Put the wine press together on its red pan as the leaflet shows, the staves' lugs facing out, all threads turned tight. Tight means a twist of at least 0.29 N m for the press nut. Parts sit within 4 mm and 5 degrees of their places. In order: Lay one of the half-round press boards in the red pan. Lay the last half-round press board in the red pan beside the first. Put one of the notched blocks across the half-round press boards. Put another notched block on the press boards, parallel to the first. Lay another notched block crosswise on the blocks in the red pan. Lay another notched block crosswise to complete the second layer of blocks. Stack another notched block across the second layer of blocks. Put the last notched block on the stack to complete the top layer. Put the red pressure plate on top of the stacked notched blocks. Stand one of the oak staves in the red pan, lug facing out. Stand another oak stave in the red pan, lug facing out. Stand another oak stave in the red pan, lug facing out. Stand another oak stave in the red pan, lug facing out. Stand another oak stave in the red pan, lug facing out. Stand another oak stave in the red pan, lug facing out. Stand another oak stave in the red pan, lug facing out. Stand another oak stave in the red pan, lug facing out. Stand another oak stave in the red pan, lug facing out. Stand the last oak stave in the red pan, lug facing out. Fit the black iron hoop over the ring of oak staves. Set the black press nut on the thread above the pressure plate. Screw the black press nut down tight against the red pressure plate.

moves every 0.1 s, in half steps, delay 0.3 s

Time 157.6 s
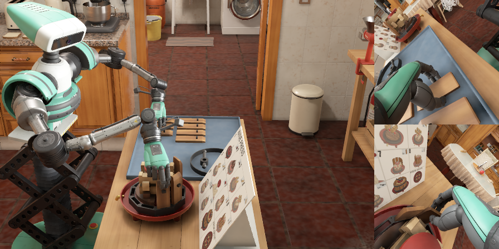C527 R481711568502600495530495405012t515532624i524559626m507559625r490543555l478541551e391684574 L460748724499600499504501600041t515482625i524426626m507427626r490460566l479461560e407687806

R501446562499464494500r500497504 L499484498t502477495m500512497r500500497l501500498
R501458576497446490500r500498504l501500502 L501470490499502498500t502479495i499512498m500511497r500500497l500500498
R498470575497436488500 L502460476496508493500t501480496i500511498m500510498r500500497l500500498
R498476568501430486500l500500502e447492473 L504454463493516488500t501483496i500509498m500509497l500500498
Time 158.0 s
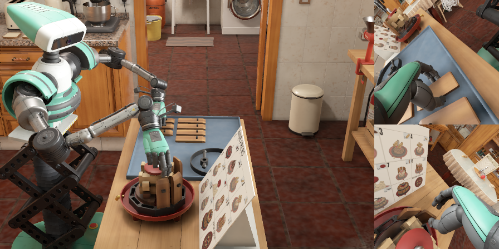C527 R481700573505600495538493408029t515525624i524569625m507569625r490541560l478540555e392681574 L460748724499600499504501600038t515480624i523427625m506427625r490460562l479460556e407687806

R498482564503428485500r500500502l500500502 L504452456486524480500t501485497i499508498m500508498r500499497l500499498
R500482563505426485500 L506454455480532474500t501486498i499507499m500507498l500499498
R500484563506426487500r500501501 L504458456477538472500l500499498
R500486563508426486500r500501501l500500501 L505462458474540471500t501484497r500499499
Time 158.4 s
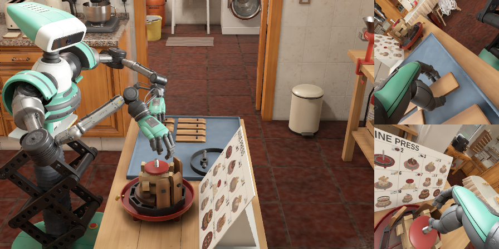C527 R481694588516599498574487434030t515525624i524569626m507569625r490539564l478540557e385680570 L461740718505600495512504599039t515481624i524427625m506427625r490460559l479460554e408687805

R500488563511426487500 L506464459470540473500t501485497l500499499
R501488562512426488500 L506466459468540477500
R503488561512428488500l501499501 L508468458466540478500r499499499
R504490562515428489500 L510470457466540481500
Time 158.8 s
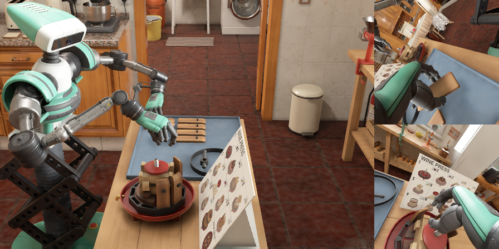C527 R481691602522597512596481479030t515525624i524569626m507569625r490540566l478540559e375679566 L463731708521595475540515590039t515481624i524427626m507427625r490459557l478459551e411689803

R504492562517428493500 L510470457465540483500e526530462
R506492561516426495500 L510470457463540484500
R507492563517426497500 L511470456462540487500
R506494566516426500500 L513472455462542490500
